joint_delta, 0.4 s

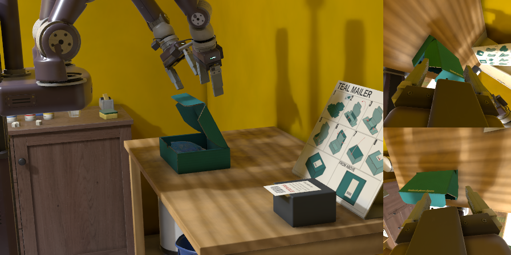R joints -4 28 10 105 34 28 -32, 496 -97 1044, 20 28 -94, 14 -96 -26, 88. L joints 13 12 44 89 59 36 -28, 493 171 1030, 32 -45 -84, 47 -69 55, 88. Torso joints 782. Base. Camera -13 -1885 1322, 24 95 -21, 97 -25 -4

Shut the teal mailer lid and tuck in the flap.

R551502532499683515500500 B500500500
